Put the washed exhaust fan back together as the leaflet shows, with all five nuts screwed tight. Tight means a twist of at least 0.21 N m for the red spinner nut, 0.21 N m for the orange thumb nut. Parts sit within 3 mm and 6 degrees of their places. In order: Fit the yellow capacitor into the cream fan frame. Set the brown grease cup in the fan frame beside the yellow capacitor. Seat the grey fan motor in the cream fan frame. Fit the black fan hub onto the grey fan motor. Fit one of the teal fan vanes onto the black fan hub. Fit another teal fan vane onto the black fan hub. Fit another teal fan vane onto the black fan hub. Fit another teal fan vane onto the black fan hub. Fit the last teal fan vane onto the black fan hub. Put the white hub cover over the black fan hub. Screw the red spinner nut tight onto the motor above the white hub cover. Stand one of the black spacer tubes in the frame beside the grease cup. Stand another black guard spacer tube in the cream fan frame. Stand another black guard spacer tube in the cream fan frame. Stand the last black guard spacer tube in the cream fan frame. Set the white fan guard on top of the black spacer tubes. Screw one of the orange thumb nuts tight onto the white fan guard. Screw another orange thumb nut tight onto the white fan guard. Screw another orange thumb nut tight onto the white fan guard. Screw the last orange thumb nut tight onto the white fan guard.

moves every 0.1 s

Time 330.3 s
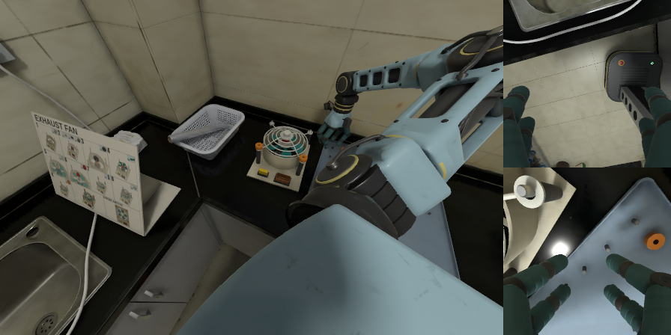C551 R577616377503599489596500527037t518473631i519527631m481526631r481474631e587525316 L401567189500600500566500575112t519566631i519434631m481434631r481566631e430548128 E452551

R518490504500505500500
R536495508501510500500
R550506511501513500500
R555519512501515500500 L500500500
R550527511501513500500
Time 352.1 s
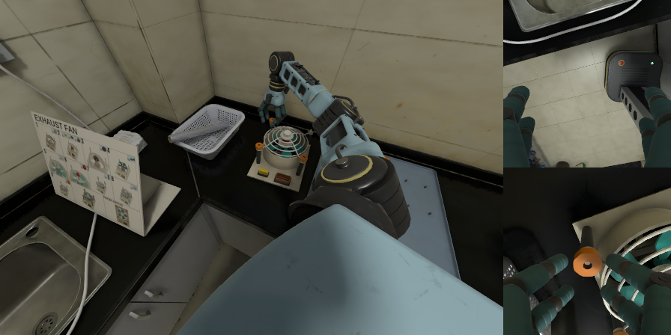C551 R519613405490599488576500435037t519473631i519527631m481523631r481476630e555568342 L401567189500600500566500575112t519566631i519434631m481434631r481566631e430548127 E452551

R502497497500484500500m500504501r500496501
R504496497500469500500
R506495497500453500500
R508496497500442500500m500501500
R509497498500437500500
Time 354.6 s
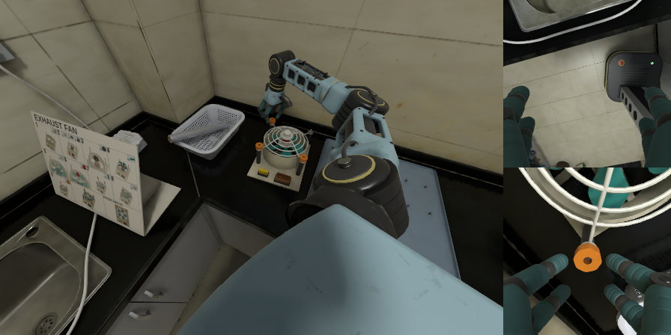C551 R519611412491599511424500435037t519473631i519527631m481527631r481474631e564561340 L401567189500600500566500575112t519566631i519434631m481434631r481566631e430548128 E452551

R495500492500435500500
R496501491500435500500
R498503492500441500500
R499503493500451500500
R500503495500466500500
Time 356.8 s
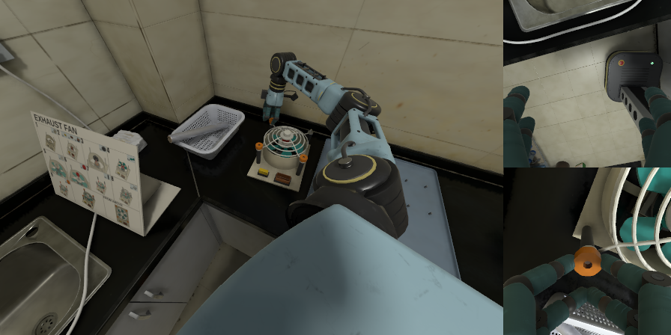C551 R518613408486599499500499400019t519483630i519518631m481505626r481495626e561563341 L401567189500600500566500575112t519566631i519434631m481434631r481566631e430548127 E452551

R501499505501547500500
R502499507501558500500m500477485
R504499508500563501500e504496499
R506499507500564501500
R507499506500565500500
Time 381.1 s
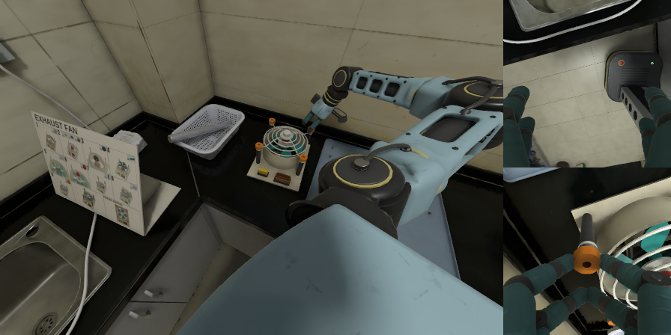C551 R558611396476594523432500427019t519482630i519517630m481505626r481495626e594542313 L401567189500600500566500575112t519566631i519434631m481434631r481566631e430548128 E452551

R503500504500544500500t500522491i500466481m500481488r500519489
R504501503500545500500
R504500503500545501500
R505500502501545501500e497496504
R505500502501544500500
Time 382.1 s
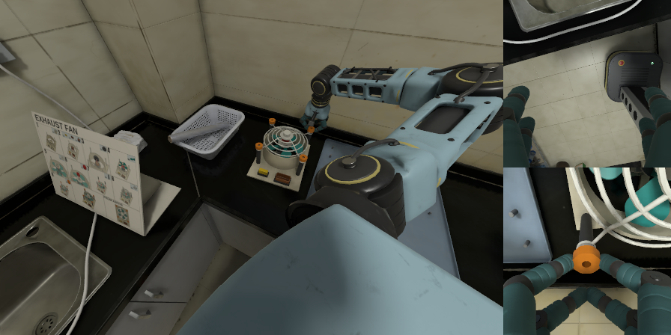C551 R563611397517594528414500551019t519482631i519517630m481505626r481495626e591538318 L401567189500600500566500575112t519566631i519434631m481434631r481566631e430548128 E452551

R505500497500545500500
R505500497500545500500
R504501496500545500500
R504500496500545500500
R503500495500545499500
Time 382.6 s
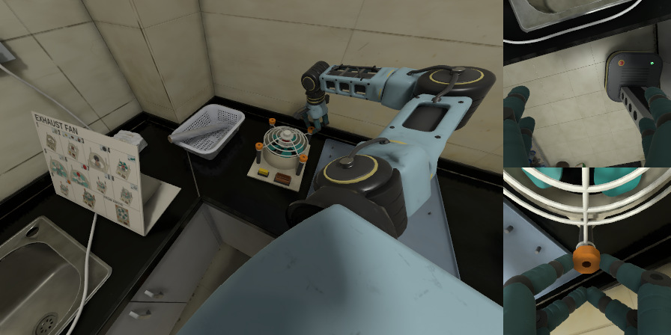C551 R565611395531595511465500594019t519482631i519517630m481505626r481495626e586542324 L401567189500600500566500575112t519566631i519434631m481434631r481566631e430548128 E452551

R502500495500545499500
R502500495500545499500
R501500494500545500500
R501500494500545500500
R500500494500545500500
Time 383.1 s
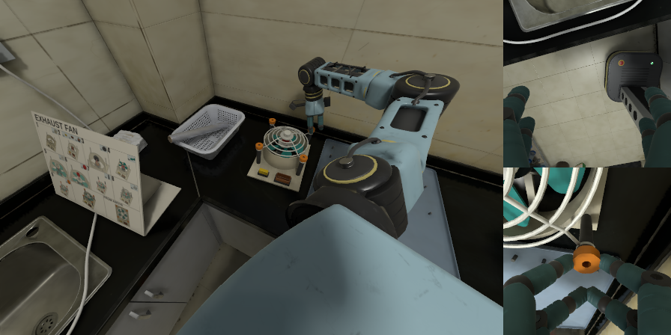C551 R566611392531594490531500595019t519482631i519517630m481505626r481495626e582547330 L401567189500600500566500575112t519566631i519434631m481434631r481566631e430548128 E452551

R499500495500545500500
R498500495500545500500
R498500495500545500500
R497500495500545500500
R497500496500545500500
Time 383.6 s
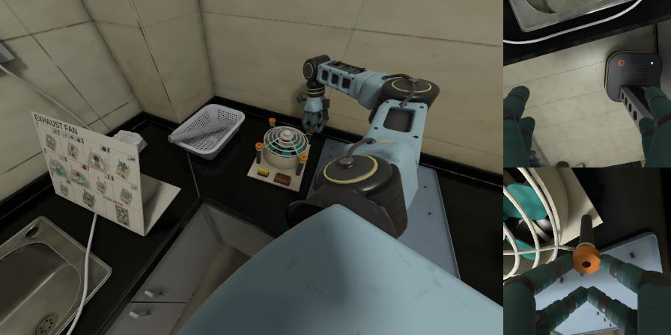C551 R564611390518594472584500554019t519482631i519517630m481505626r481495626e578550333 L401567189500600500566500575112t519566631i519434631m481434631r481566631e430548128 E452551

R496500496500545500500
R496500497499545500500
R496500498499545500500
R495500498499545500500
R495500499500545500500
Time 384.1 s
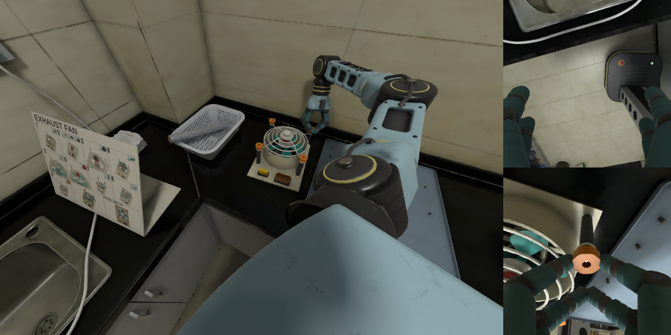C551 R561611389496594467599500489019t519482631i519517630m481505626r481495626e578550333 L401567189500600500566500575112t519566631i519434631m481434631r481566631e430548128 E452551

R495500500500544500500
R495500500500544500500
R495500502500545500500e512492490
R496500503500544501500e513493488
R497499502500537501500
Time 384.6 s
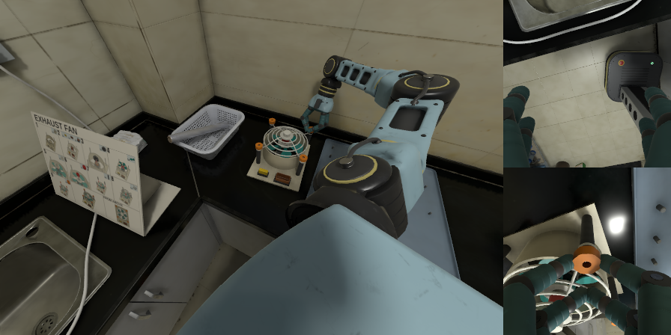C551 R559611390477594477571500429019t519482630i519517630m481505626r481495626e583547329 L401567189500600500566500575112t519566631i519434631m481434631r481566631e430548128 E452551

R498499501500529501500
R499500500499517500500
hold
R500500499500502500500
hold
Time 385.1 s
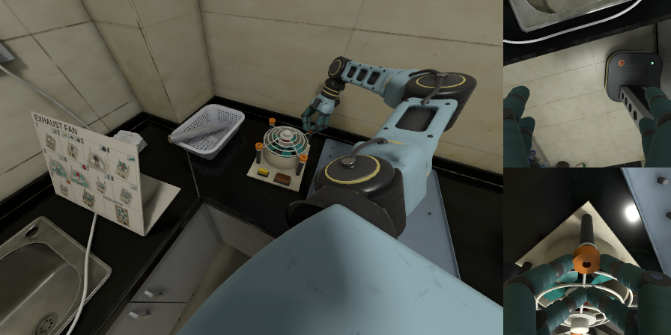C551 R558611391471594483550500413019t519482631i519517630m481505626r481495626e585545326 L401567189500600500566500575112t519566631i519434631m481434631r481566631e430548128 E452551

hold
Rt500516494i500475488m500486492r500514492
Rt500506498i500491497m500495498r500505498
Rt500499500i500501500m500501500r500499500
Rt500497500i500503500m500503500r500497500
Rt500495500i500505500m500505500r500495500
Rt500492500i500509500m500514502r500486502
Ri500506500m500515503r500485503
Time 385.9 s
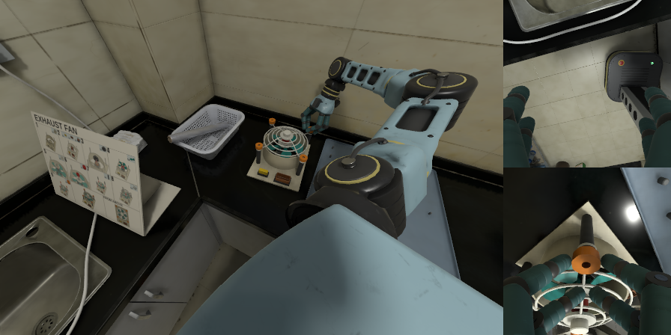C551 R558612391471594483550500413031t519476631i519523631m481512628r481488627e585545326 L401567189500600500566500575112t519566631i519434631m481434631r481566631e430548128 E452551

Rt500498500m500513503r500487503
R500499499500498500500m500508502r500492502
R500498498502489497500m500505501
R501497497504477495500r500497501
R502496496507460493500
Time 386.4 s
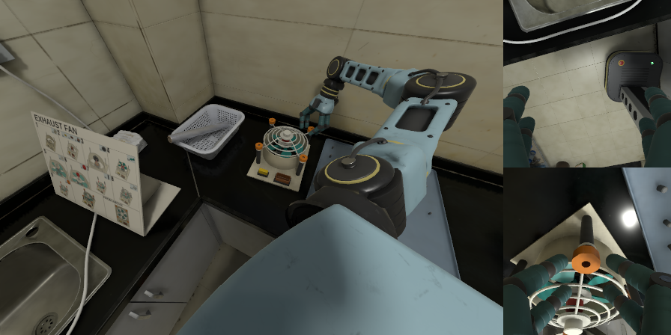C551 R558611391476595482560500420037t519473631i519527631m481525631r481475631e585545326 L401567189500600500566500575112t519566631i519434631m481434631r481566631e430548128 E452551

R504496495508447493500
R506498495509439494500
R508499496509436496500
R508500497507436498500
R509500499504435500500
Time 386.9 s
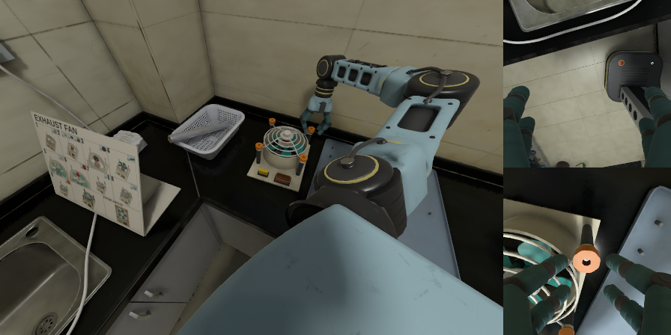C551 R561611389499599484600500495037t519473631i519527631m481526631r481474631e585544326 L401567189500600500566500575112t519566631i519434631m481434631r481566631e430548128 E452551

R508500501501435500500
R508499503500435500500
R507499504500435500500
R506499505500435500500
R505499506500435499500
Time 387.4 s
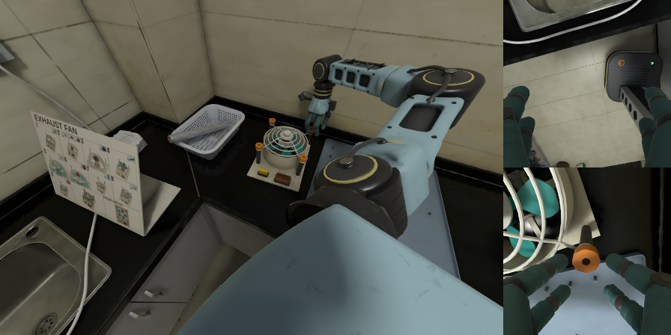C551 R565611391512599491559500581037t519473631i519527631m481526631r481474631e586543325 L401567189500600500566500575112t519566631i519434631m481434631r481566631e430548128 E452551

R503499507500435499500e504500496
R501499508500436500500
R500500508500436500500
R499500508500435500500
R497500507500435500500
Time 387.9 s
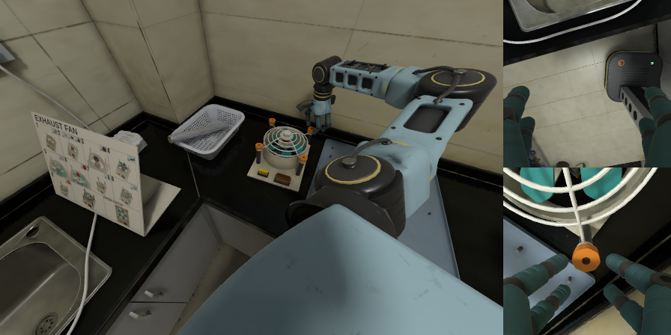C551 R566611395514599505465500594037t519473631i519527631m481526631r481474631e587542323 L401567189500600500566500575112t519566631i519434631m481434631r481566631e430548128 E452551

R495499506500435500500
R493499505500435500500
R492499503500435500500
R492499502500435500500
R492499501501435500500
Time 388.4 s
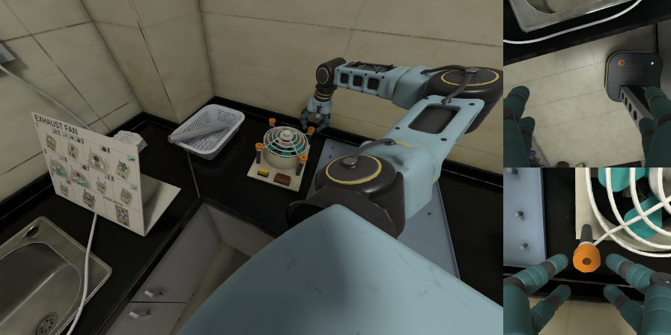C551 R562611397503599514403500522037t519473631i519527631m481526631r481474631e589541320 L401567189500600500566500575112t519566631i519434631m481434631r481566631e430548128 E452551

R492499499501435500500
R492500497500435500500e502507499
R492500496500435500500
R493501495500435500500
R494502493500437500500
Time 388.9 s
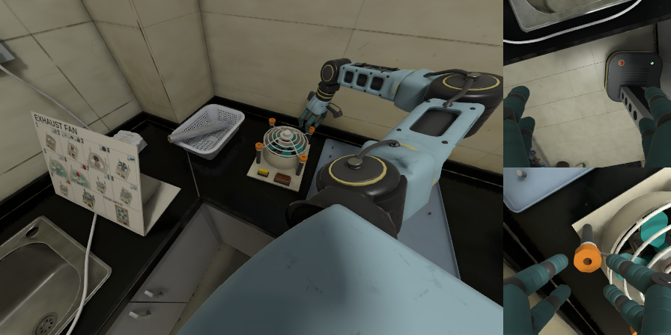C551 R559611396490599510428500431037t519473631i519527631m481526631r481474631e590543320 L401567189500600500566500575112t519566631i519434631m481434631r481566631e430548128 E452551

R496503493500446500500
R498503494500458500500
R499502496501475500500
hold
hold
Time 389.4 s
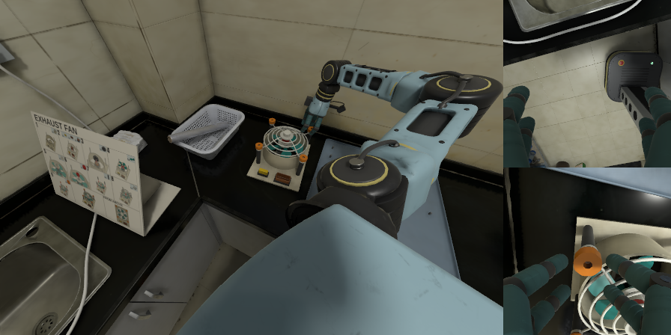C551 R557612394486599504477500403037t519473631i519527631m481526631r481474631e589544321 L401567189500600500566500575112t519566631i519434631m481434631r481566631e430548128 E452551

hold
R500499500500500500500
hold
hold
Rt500505500i500495500m500495500r500506500
Rt500511500i500489500m500489500r500512500
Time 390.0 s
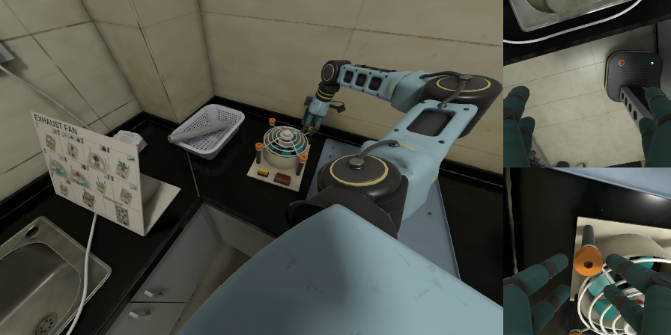C551 R557612394486599504477500403037t519474631i519527631m481526631r481474631e589544321 L401567189500600500566500575112t519566631i519434631m481434631r481566631e430548128 E452551

Rt500511500i500489500
Rt500503499i500495499m500495499r500506498
Rt500508496i500484493m500486494r500514493
R500500499t500518491i500471485m500475486r500525486
R500500499500502500500t500522489i500465480m500471482r500529482
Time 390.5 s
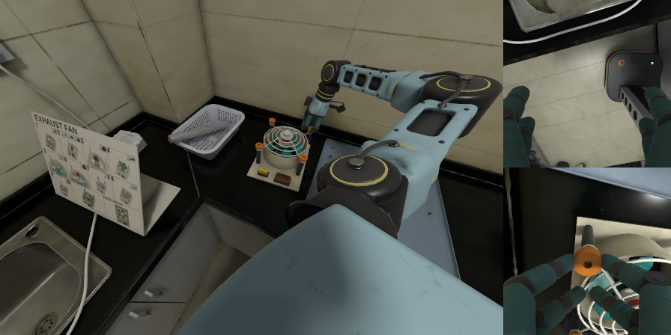C551 R557612394486599504477500403020t519483630i519519630m481506626r481494626e589544321 L401567189500600500566500575112t519566631i519434631m481434631r481566631e430548128 E452551

R500499500500510500500i500466481m500480488r500520488
R500499501500522500500t500523489i500464480m500479487r500521487
R502499504500539500500t500523490
R504499506500552500500
R505499506500560500500
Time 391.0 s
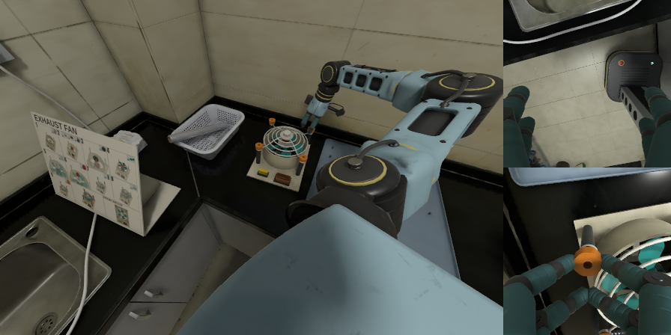C551 R558612396488599509441500419019t519483630i519518630m481506626r481496626e589543320 L401567189500600500566500575112t519566631i519434631m481434631r481566631e430548128 E452551

R507499505500562500500
R508499504500563500500
R508499502500563500500
R509499501501563500500e499499501
R509499499501563500500e499502502
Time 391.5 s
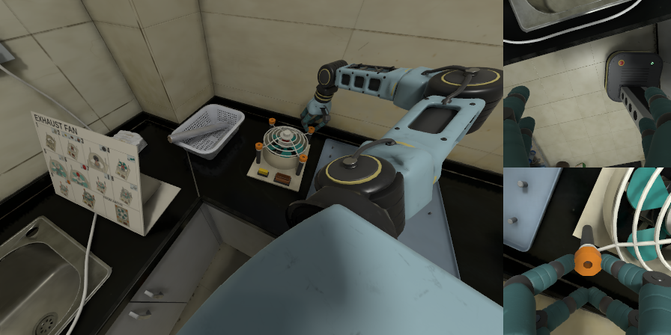C551 R562612398500599514400500501019t519483630i519519630m481506626r481496626e589541320 L401567189500600500566500575112t519566631i519434631m481434631r481566631e430548128 E452551

R508499497500563500500
R508499496500564500500
R507499494500564500500
R506499493500564500500
R505499492500563500500
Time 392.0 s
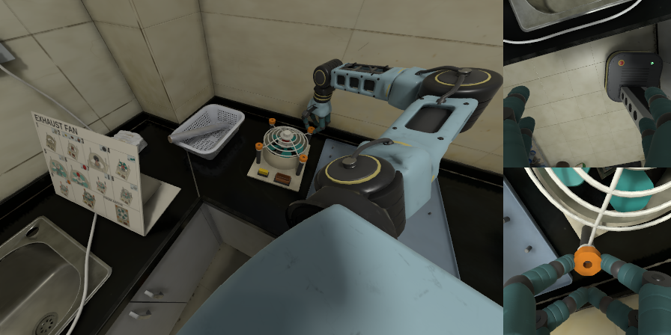C551 R565613395512599508444500583019t519483630i519518630m481506626r481496626e588542322 L401567189500600500566500575112t519566631i519434631m481434631r481566631e430548128 E452551

R503499492500563500500
R502499491500563500500
R500499491500564500500
R498499491500564500500
R497499491500564500500
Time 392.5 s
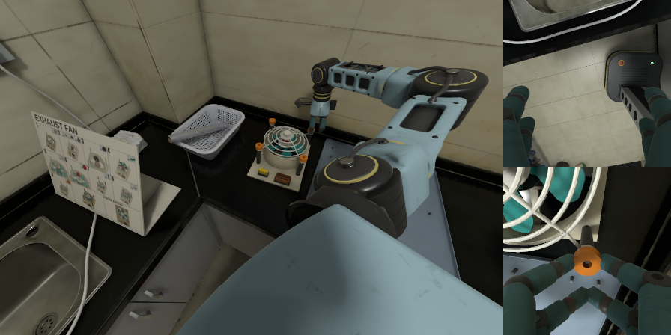C551 R566613392514599495535500594019t519483630i519518630m481506626r481496626e586543325 L401567189500600500566500575112t519566631i519434631m481434631r481566631e430548128 E452551

R495499492500563500500
R494499493500563500500
R493499495500563500500
R492499496500563500500
R492499498500563500500e502504498
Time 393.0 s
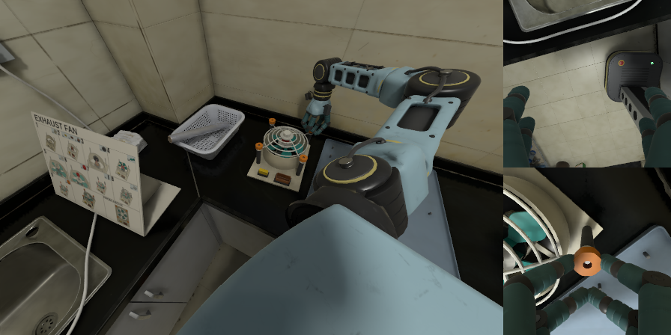C551 R562613389504599485597500525019t519483630i519518630m481506626r481496626e585544326 L401567189500600500566500575112t519566631i519434631m481434631r481566631e430548128 E452551

R492499499500564501500e503501497
R491499502500564500500e503501496
R492499503500562500500
R494499504500552500500
R496499503500540500500
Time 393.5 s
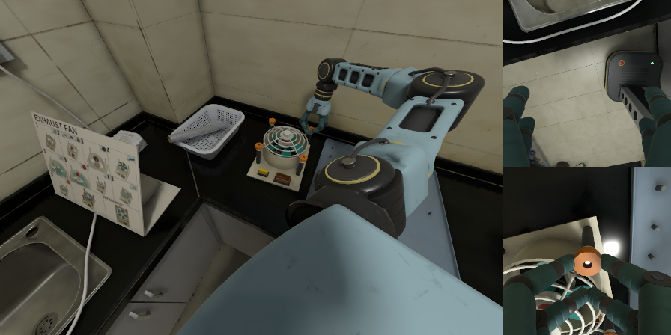C551 R559613390491599488578500437019t519483630i519518630m481506626r481496626e586544325 L401567189500600500566500575112t519566631i519434631m481434631r481566631e430548128 E452551

R498499502500524500500
hold
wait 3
Rt500512495i500480492m500489494r500511494
Rt500499500i500499500m500501500r500501500
Rt500498500i500502500m500502500r500498500
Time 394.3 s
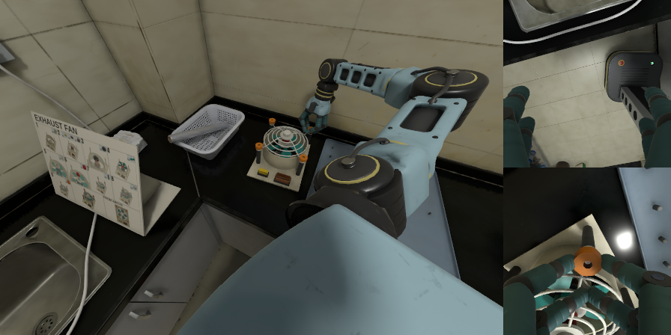C551 R558613391489599490563500423021t519482630i519519631m481507626r481495626e586543324 L401567189500600500566500575112t519566631i519434631m481434631r481566631e430548128 E452551

Rt500496500i500504500m500503500r500496500
Rt500493500i500507500m500510502r500488502
Rt500492501i500507500m500514504r500485504
Rt500496501i500503500m500514504r500486504
Rm500510503r500490503
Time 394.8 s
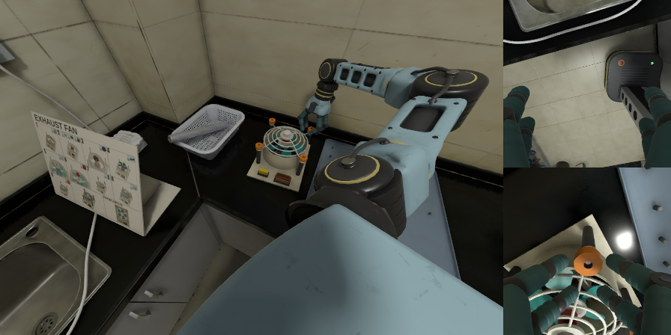C551 R558613391489599490563500423036t519474631i519527631m481518629r481483629e586543324 L401567189500600500566500575112t519566631i519434631m481434631r481566631e430548128 E452551

R501499498500495500500r500493501
R502497497500484500500m500503501r500496501
R504496496500469500500m500502500
R505495496501453500500
R507496496500442500500r500499500
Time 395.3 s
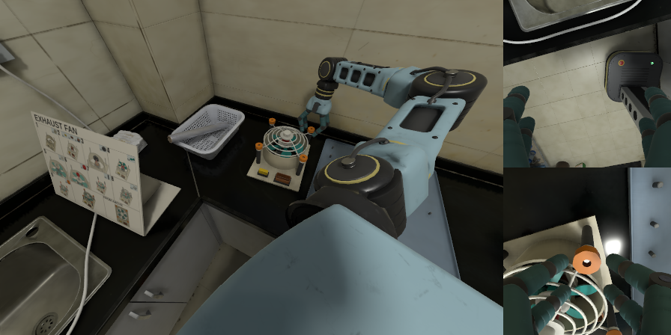C551 R559611390492599487584500446036t519474631i519527631m481526631r481474631e586543325 L401567189500600500566500575112t519566631i519434631m481434631r481566631e430548128 E452551

R508498497500437500500
R509499498500436500500
R509499500500435500500
R508499501500435500500
R508499503500435500500
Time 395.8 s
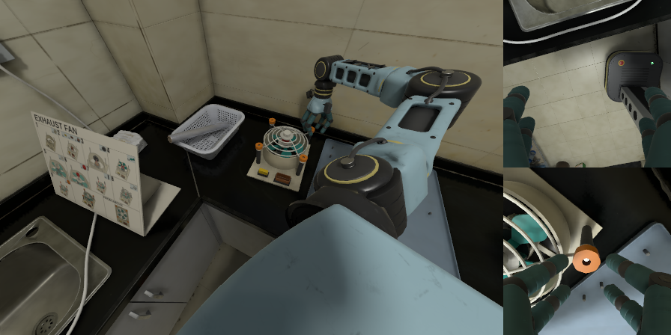C551 R563611389506599486592500540036t519474631i519527631m481526631r481474631e585544326 L401567189500600500566500575112t519566631i519434631m481434631r481566631e430548128 E452551

R507499505500435500500
R506499506500435500500
R504499507500435500500
R502499507500435500500
R500500507500435500500e505499494
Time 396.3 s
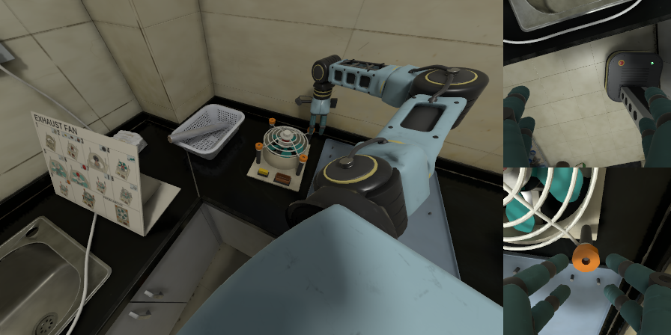C551 R566611393514599497517500598036t519474631i519527631m481526631r481474631e586542324 L401567189500600500566500575112t519566631i519434631m481434631r481566631e430548128 E452551

R499500507501435500500
R498499507501436500500
R497499507500436500500
R495499506500435500500
R493499505500435500500
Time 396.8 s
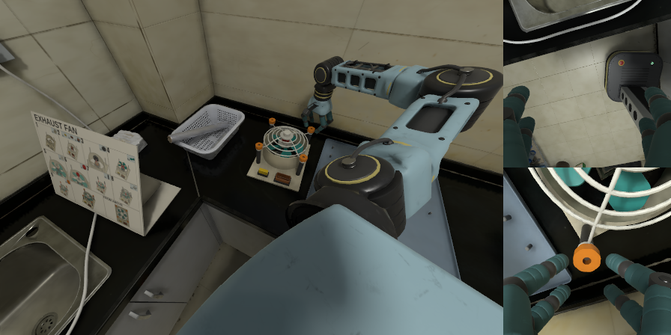C551 R564611396510599510428500569036t519474631i519527631m481526631r481474631e588541322 L401567189500600500566500575112t519566631i519434631m481434631r481566631e430548128 E452551

R492499503501435500500
R492499501501435500500
R492499500501435500500
R492500499500435500500
R492500497500435500500
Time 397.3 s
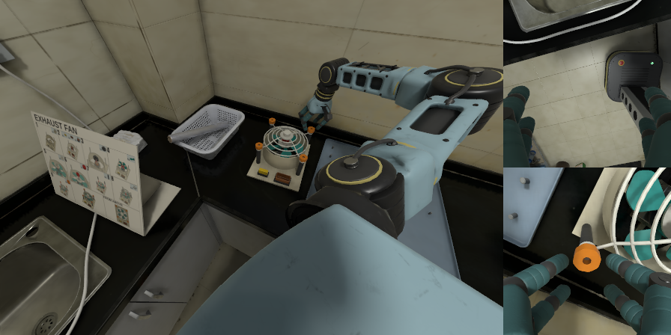C551 R561611397496599514403500477036t519474631i519527631m481526631r481474631e590541320 L401567189500600500566500575112t519566631i519434631m481434631r481566631e430548128 E452551

R492500495500435500500
R493500494501435500500
R495501493501435500500
R497503493500441500500
R498503493500452500500
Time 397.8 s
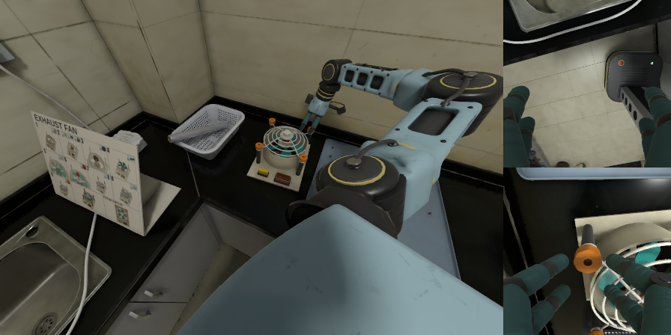C551 R558611395486599505464500407036t519474631i519527631m481526631r481474631e589543321 L401567189500600500566500575112t519566631i519434631m481434631r481566631e430548128 E452551

R498503495500467500500
R499502497500482500500
hold
hold
hold
